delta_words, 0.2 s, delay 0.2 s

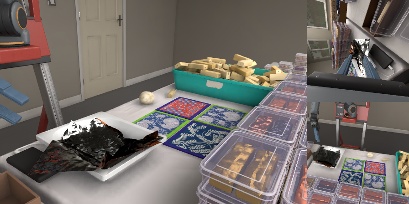R -283 200 475, 86 51 -7, -49 85 17, 46. Camera 352, 1 34 94, 100 -4 0

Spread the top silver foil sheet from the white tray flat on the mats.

R left 10 down 38 near 8 tipnear 6 ccw 1
